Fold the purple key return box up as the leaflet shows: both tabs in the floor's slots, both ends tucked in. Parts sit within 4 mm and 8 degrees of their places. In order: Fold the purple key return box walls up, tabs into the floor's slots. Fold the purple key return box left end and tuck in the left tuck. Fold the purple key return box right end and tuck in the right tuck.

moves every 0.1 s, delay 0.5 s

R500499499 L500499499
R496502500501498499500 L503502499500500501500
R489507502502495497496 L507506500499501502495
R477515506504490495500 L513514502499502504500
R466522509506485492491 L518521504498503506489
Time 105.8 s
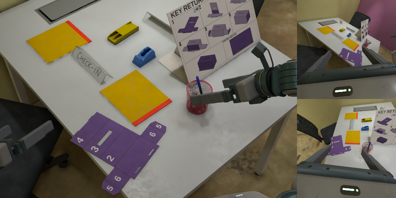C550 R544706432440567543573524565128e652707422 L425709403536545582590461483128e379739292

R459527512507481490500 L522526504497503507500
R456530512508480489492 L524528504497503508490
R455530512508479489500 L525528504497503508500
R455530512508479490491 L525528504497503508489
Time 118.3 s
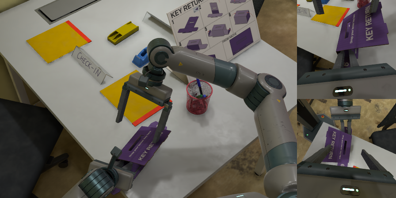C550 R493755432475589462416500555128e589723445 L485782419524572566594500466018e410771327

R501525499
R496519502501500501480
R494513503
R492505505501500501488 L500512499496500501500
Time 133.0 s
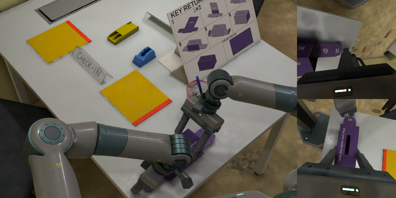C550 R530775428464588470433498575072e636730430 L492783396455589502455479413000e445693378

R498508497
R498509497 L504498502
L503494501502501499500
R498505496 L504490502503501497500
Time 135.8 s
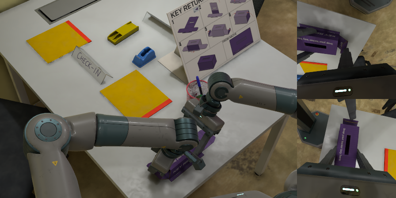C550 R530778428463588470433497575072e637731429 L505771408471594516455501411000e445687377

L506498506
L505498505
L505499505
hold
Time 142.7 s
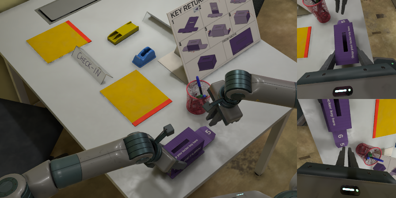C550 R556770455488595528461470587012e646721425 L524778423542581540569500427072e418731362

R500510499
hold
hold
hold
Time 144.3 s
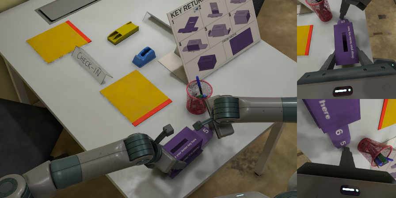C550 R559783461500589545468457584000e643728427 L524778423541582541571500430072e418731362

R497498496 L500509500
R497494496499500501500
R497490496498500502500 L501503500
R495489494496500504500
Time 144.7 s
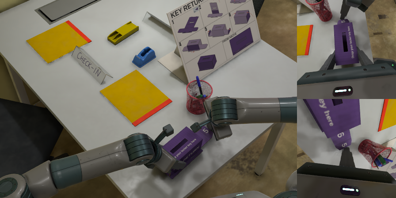C550 R557783458501589545469458585000e641728428 L523778423541582541571500430072e418731362

R493491492494500506500
R490494490492500508500
R489497489490499510500
R488499488490499511500
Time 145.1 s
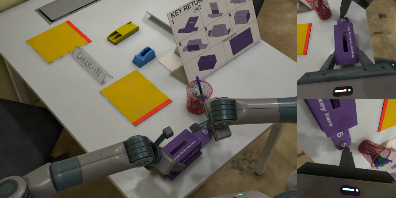C550 R557782458501589545469458585000e640729428 L523780423541582541571500430072e418733361

R489500488490499510500
R492496492
R495491494
R494487494499500502500
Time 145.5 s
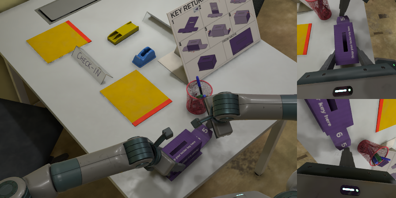C550 R556780456497591540471461587000e642727428 L523781423541581541571500430072e418733361

R494485493 L500501499
R492485491
R491485490
R490486489
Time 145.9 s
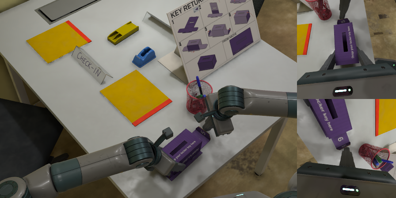C550 R552779453487594531475467591000e645726426 L523781423541581542571500430072e418733361

R490489489
R492492491 L500501499499499500500
hold
hold
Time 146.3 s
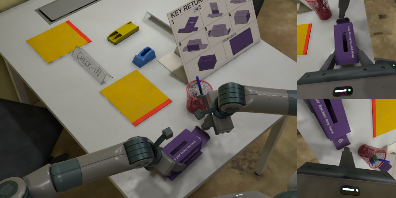C550 R551775452486594530475467591000e644725427 L523781423541581542571500430072e418733361

hold
hold
R495500495
R492500491499499499500
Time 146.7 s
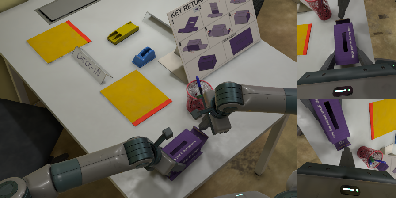C550 R548771449486594530475467591000e640724429 L523781423541581542571500430072e418733361

R490499489
R490499490
R492498492
R493498493
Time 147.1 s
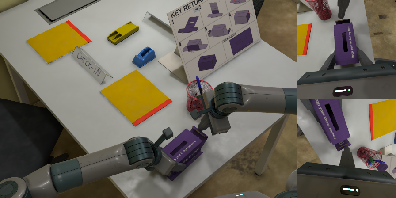C550 R547771448486594530475467591000e640724429 L523781423541581542571500430072e418733361

R493497493
R493498493
R495498494
hold
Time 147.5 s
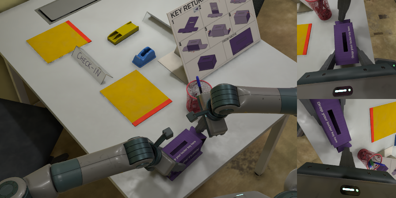C550 R545771446486595529474468591000e637725431 L523781423541581542571500430072e418733361

hold
hold
hold
R500496499
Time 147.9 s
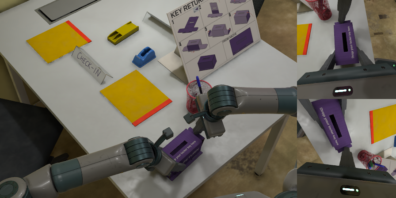C550 R543770444486595529474468591000e634726432 L523781423541581542572500430072e418733361

R501492500
R504491503
R508492508
R512497512
R514502513
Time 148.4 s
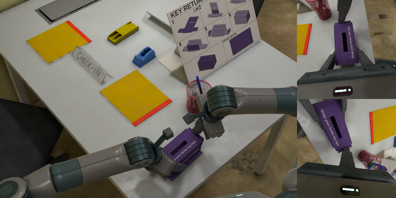C550 R542770443486595529474468591000e633726433 L523781423541581542572500430072e418733361

R511509509
R504514503501500499500
R497513496502500498500
R490508490503500498500
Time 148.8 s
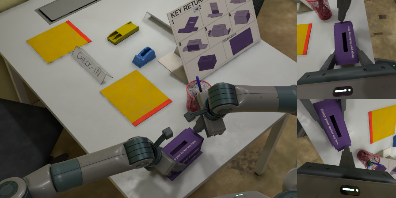C550 R543768444486595529474468591000e634725432 L523781423541581542572500430072e418733361

R488503487503500498500e481505509
R487500487503500498500e480503510
R489500488
R490500490
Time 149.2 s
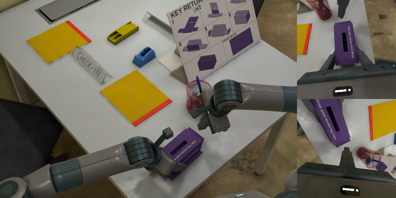C550 R547770448486595529474469591000e639724430 L523781423541581542572500430072e418733361

R494500493
hold
hold
R497499496
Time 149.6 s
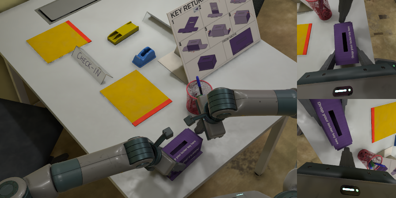C550 R544772445489594532473466590000e634726432 L523781423541581542572500430072e418733361

hold
hold
R499499499497500502500
R502499501495500504500 L501501499499500500510
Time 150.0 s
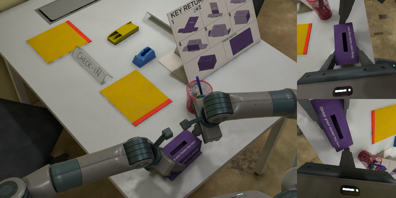C550 R542772443490594533474465590000e630727434 L523781423541581542572500430072e418733361

R507498506492500508500 L500500498499500500505
R512494511491500510500 L498498496499500500519
R515486513491500510500 L492486491
R514477513492500509511 L486473485500499500523
R513468513493500508500 L480461480
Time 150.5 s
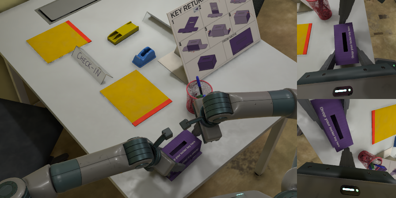C550 R542772443489594532474466590000e630727434 L523781423541581542572500430072e418733361

R512465512494500507519 L477456477e476469488
R511468510495500505500 L480460479
R509475507496500504500 L484468483
R504484505 L491481489
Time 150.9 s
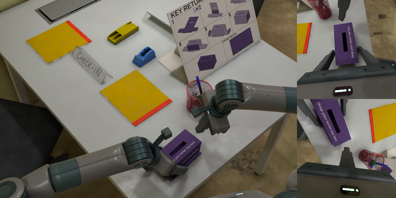C550 R546770446480595522477473593000e640724429 L522779422541582541572499430105e417733361

R502492502
hold
R500499499
hold
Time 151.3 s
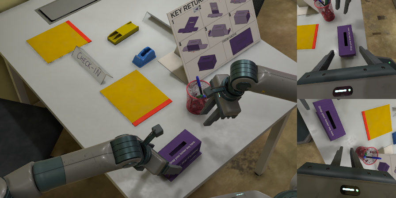C550 R550760451473595516478478595030e648719425 L515766415541581542572499431105e410724357

hold
hold
hold
hold
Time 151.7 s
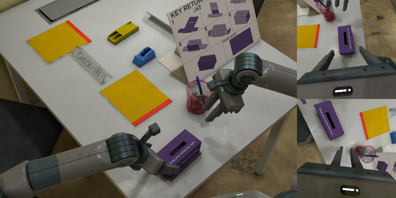C550 R550757452471595514479479596030e649718424 L514763413541581541572499431105e408721356

hold
hold
hold
hold
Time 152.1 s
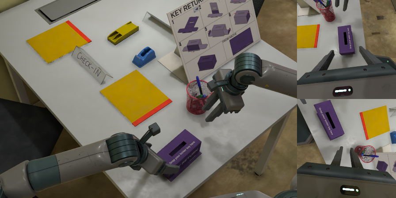C550 R550758452471595514479479595030e649718424 L514763413541581541572499431105e408721356

hold
hold
hold
hold
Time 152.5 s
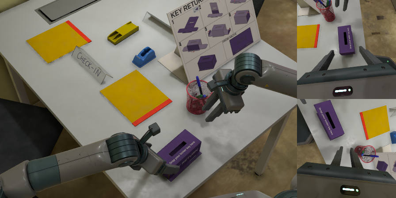C550 R550758452471595514479479595030e649718424 L514763413541581541572499431105e408721356

done
